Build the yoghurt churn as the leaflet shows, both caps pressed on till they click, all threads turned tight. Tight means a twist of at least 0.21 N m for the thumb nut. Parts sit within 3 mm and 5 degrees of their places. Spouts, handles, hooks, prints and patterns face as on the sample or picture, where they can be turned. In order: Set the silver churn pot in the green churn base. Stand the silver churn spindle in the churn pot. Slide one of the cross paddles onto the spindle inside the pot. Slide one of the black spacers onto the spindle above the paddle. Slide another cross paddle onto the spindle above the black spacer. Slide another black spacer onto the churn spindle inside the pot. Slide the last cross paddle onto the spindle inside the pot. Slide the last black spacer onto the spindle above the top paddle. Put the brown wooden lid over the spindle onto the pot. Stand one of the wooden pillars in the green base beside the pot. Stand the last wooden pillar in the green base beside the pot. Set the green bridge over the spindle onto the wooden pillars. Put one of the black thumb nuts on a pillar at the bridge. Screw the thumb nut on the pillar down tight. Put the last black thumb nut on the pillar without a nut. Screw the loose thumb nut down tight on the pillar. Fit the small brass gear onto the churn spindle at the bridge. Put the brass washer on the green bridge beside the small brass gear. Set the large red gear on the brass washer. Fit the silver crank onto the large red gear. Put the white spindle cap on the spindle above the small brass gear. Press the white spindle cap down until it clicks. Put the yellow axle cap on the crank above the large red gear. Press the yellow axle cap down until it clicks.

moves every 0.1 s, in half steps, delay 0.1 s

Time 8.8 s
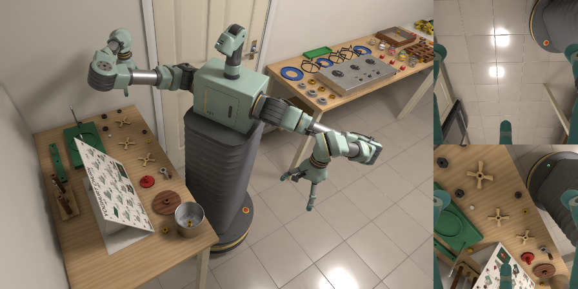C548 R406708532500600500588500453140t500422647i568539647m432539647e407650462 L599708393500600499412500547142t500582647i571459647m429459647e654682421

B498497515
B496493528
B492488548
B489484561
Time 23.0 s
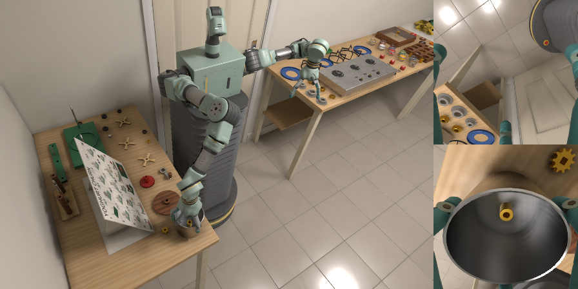C548 R492762384500600501445499583113t500437647i556533647m444533647e518656430 L628709543500600500415500447142t500582647i571459647m429459647e631683606

R462420525498542499500
R437414541498554499500
R419418555500560500500
R404422563502564501500
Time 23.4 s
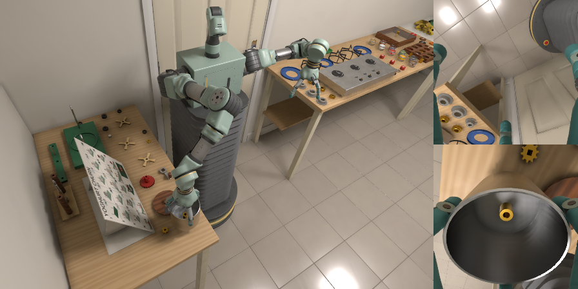C548 R486749388500600499465501594113t500437647i556533647m444533647e518648433 L628709543500600499415500447142t500582647i571459647m429459647e631683606

R399424566502566501500
R397426567502566501500
R397426565500566500500
R397428559500564500500
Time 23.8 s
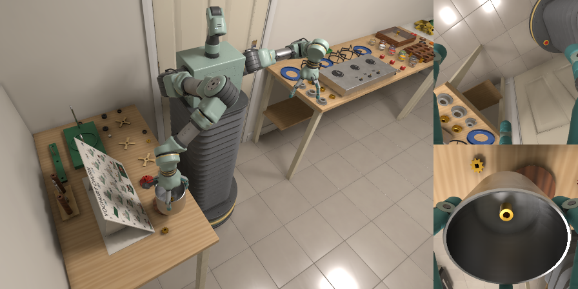C548 R470737399500600500502500600113t500437647i556533647m444533647e515639435 L628709543500600500415500447142t500582647i571459647m429459647e631683606

R396428548500564500500e452454495
R392428537502562501500e443460489
R387428527502564501500e436464483
R384428522500564500500e432470482
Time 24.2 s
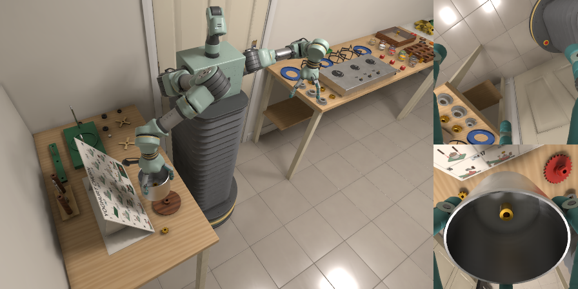C548 R454726406500600500537500593113t500437647i556533647m444533647e507631435 L628709543500600499415500447142t500582647i571459647m429459647e631682606

R384428524500564500500e431472481
R384428531500564500500e431474485
R386426537502564501500e431474487
R389426542500566500500e430476491
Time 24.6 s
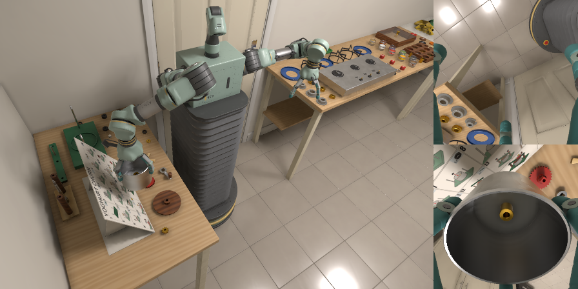C548 R435715410500600500568500573113t500437647i556533647m444533647e495625432 L628709543500600500415500447142t500582647i571459647m429459647e631682606

R390426547499564502500e431476494
R392428554499564502500e431478496
R395428558502564501500e430478498
R400428564500564500500e429480501
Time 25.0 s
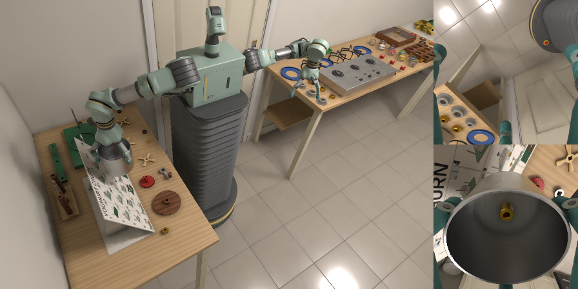C548 R417703418500600500590500544113t500437647i556533647m444533647e483621431 L628709543500600499415500447142t500582647i571459647m429459647e631682606

R403430569500564500500e429480503
R407436574500564500500e428482505
R410446581502562501500e426486505
R412462588500562500500e422492504
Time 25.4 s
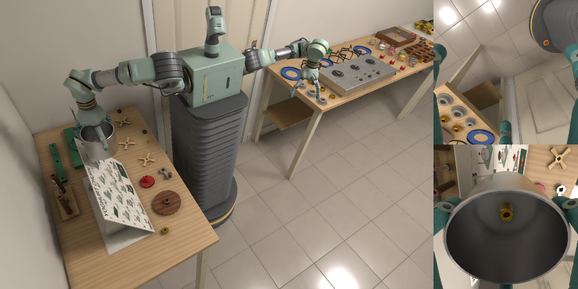C548 R402692429500600500600500509113t500437647i556533647m444533647e471617432 L628709543500600500415500447142t500582647i571459647m429459647e631682606

R414478595500562500500e417500500
R416490602500562500500e413504501
R421496607502562501500e408508502
R425506608502562501500e408512504
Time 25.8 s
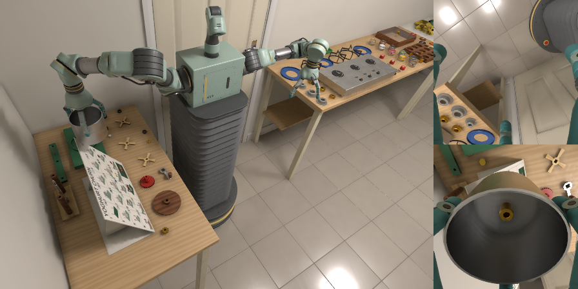C548 R388689444500600500596500473113t500437647i556533647m444533647e457616432 L628709543500600500415500447142t500582647i571459647m429459647e631682605

R428514605500562500500
R425530594500562500500
R417542583500562500500
R407554574502562501500
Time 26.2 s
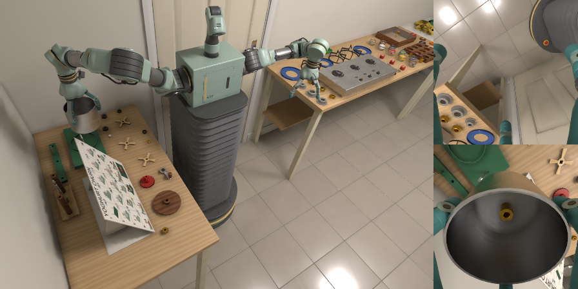C548 R376692461501600500581499442113t500437647i556533647m444533647e440618434 L628709543500600499415500447142t500582647i571459647m429459647e631682605

R400560570501564502500
R396562569501566502500
R398564570499566502500
R403566567500564500500
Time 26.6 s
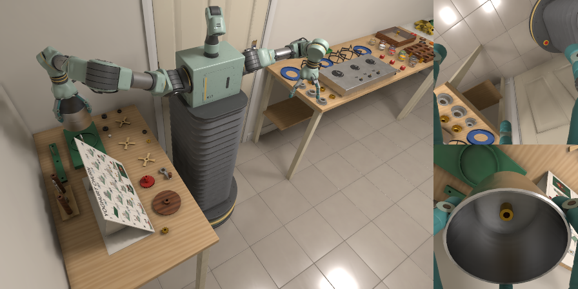C548 R360702472500600500555500416113t500437647i556533647m444533647e420629434 L628709543500600500415500447142t500582647i571459647m429459647e631682605

R410568563500562500500
R423574556500560500500
R435576547499554502500
R448570538499542502500
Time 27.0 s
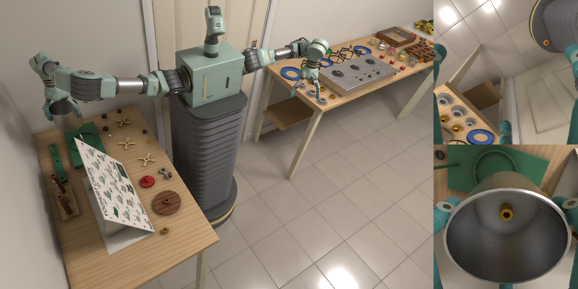C548 R345714482501600500523500403113t500437647i556533647m444533647e402644439 L628709543500600499415500447142t500582647i571459647m429459647e631682605

R461556529499528502500
R476534518
hold
hold
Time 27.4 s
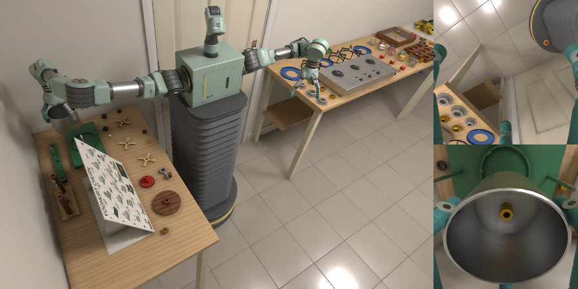C548 R339724486500600500507500400113t500437647i556533647m444533647e393656443 L628709543500600500415500447142t500582647i571459647m429459647e631682605

hold
hold
R501496502500502500500
R503500505
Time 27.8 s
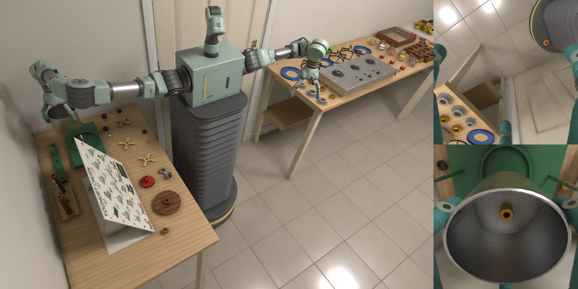C548 R339724486500600500507500400113t500437647i556533647m444533647e393656443 L628709543500600500415500447142t500582647i571459647m429459647e631682605

R515520512i453471490
R529544522
R544568530
R547582533
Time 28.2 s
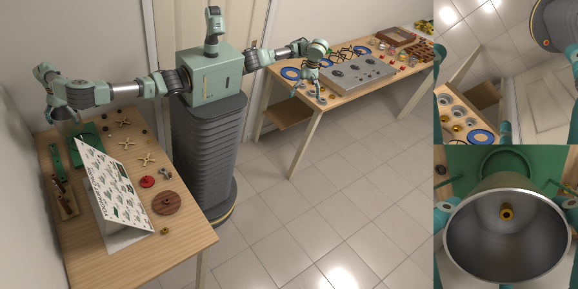C548 R342729488500600500506500400113t500437647i556533647m444533647e393657443 L628709543500600500415500447142t500582647i571459647m429459647e631682605

R534598526
R519606515
R507598506
R501580502
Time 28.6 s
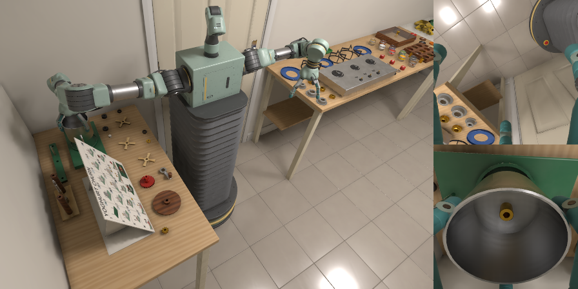C548 R347745491500600500506500400113t500437647i556533647m444533647e392661443 L628709543500600500415500447142t500582647i571459647m429459647e631682605

R499546502
hold
R501502502
hold
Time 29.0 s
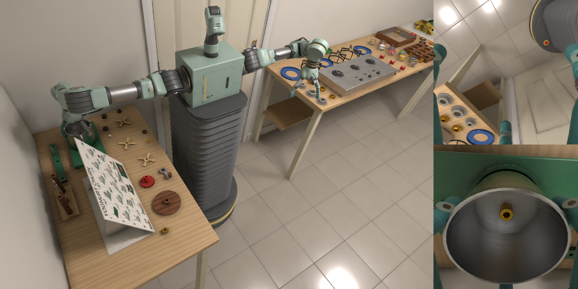C548 R347754491500600500506500400113t500437647i556533647m444533647e389665445 L628709543500600500415500447142t500582647i571459647m429459647e631682605

hold
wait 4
R501494504
hold
hold
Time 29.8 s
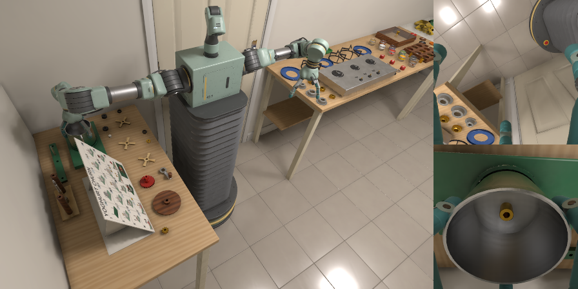C548 R347754491500600500506500400113t500437647i556533647m444533647e389665445 L628709543500600500415500447142t500582647i571459647m429459647e631682605

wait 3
R500498500
R500500500
R500506500
R499508502
